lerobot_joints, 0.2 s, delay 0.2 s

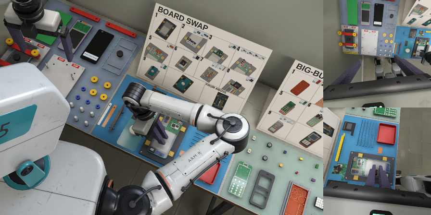R joints 95 45 -108 121 -95 100 0, 344 -275 892, -10 -41 -91, -97 23 0, 12. L joints 131 25 -103 88 127 -97 61, 428 105 1168, 0 0 -100, 0 -100 0, 128. Torso joints 366. Base. Camera -85 -278 2031, 43 2 -90, 20 -98 7
{"right_j1.pos": 94.6, "right_j2.pos": 45.3, "right_j3.pos": -108.0, "right_j4.pos": 121.5, "right_j5.pos": -95.1, "right_j6.pos": 100.4, "right_j7.pos": -0.2, "right_grip.pos": 9, "left_j1.pos": 131.2, "left_j2.pos": 25.4, "left_j3.pos": -102.8, "left_j4.pos": 88.3, "left_j5.pos": 126.6, "left_j6.pos": -97.2, "left_j7.pos": 61.0, "left_grip.pos": 100, "t1.pos": 366.2, "forward.pos": 0.0, "left.pos": 0.0, "turn_left.pos": 0.0}

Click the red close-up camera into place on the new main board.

{"right_j1.pos": 93.0, "right_j2.pos": 44.5, "right_j3.pos": -108.8, "right_j4.pos": 120.2, "right_j5.pos": -96.1, "right_j6.pos": 99.7, "right_j7.pos": 1.2, "right_grip.pos": 9, "left_j1.pos": 131.1, "left_j2.pos": 25.5, "left_j3.pos": -102.9, "left_j4.pos": 88.3, "left_j5.pos": 126.6, "left_j6.pos": -97.2, "left_j7.pos": 61.0, "left_grip.pos": 100, "t1.pos": 366.3, "forward.pos": -0.1, "left.pos": 0.0, "turn_left.pos": 0.0}
